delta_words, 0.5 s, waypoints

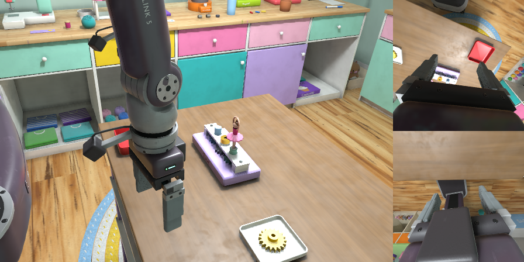R -55 413 417, 0 100 0, 54 0 -84, 94. L -127 357 720, 0 100 0, -54 0 84, 94. Base. Camera 594, 1 54 84, 100 -3 0

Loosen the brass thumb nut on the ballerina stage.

R left 1 up 1 near 4 tipaway 0 L left 1 up 2 near 4 tipaway 0 B552538397
